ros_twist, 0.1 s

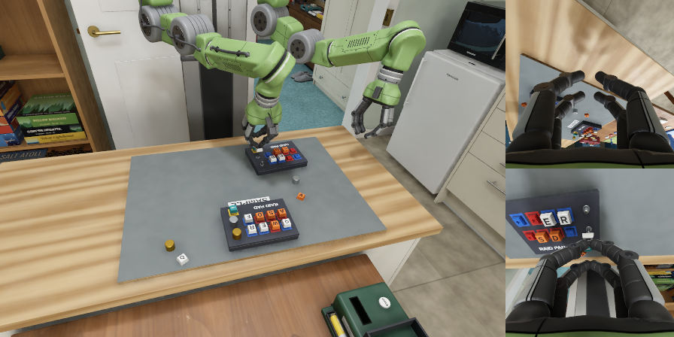R 437 67 92, -31 -2 -95, 6 -100 1, 0, tips 18 -8 147, 18 7 147, -18 6 145, -18 -5 146. L 469 388 111, 13 -20 -97, 84 54 0, 14, tips 18 15 147, 18 -15 147, -18 -15 147, -18 15 147. Base. Camera 1118 -107 546, -76 18 -63, 20 98 4

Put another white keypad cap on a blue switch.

right_twist: {linear: {x: -0.030, y: 0.087, z: -0.023}, angular: {x: 0.00, y: 0.00, z: 0.20}}
right_gripper: {position: 0.000}
right_thumb: {thumb_x: 0.000, thumb_y: -0.019, thumb_z: 0.010}
right_index: {index_x: 0.000, index_y: 0.025, index_z: 0.020}
right_middle: {middle_x: 0.000, middle_y: 0.025, middle_z: 0.020}
right_ring: {ring_x: 0.000, ring_y: -0.032, ring_z: 0.019}
left_twist: {linear: {x: 0.000, y: 0.000, z: 0.000}, angular: {x: 0.00, y: 0.00, z: 0.00}}
left_gripper: {position: 0.015}
left_thumb: {thumb_x: 0.000, thumb_y: 0.000, thumb_z: 0.000}
left_index: {index_x: 0.000, index_y: 0.000, index_z: 0.000}
left_middle: {middle_x: 0.000, middle_y: 0.000, middle_z: 0.000}
left_ring: {ring_x: 0.000, ring_y: 0.000, ring_z: 0.000}
cmd_vel: {linear: {x: 0.000, y: 0.000}, angular: {z: 0.00}}
